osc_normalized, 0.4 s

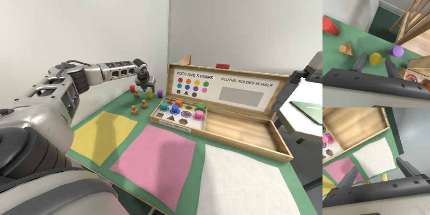R 452 -112 249, 0 0 -100, 0 -100 0, 110. L 592 503 70, 46 18 -87, 37 -93 0, 54. Base. Head 36 36. Camera 111 51 402, 65 48 -59, 59 -81 0

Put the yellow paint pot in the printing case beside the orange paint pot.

[0.000, 0.000, 0.000, 0.000, 0.000, 0.000, -1.00, 0.004, -0.003, -0.126, -0.002, -0.001, 0.005, 0.02, 0.000, 0.000, 0.000, 0.000, 0.000]
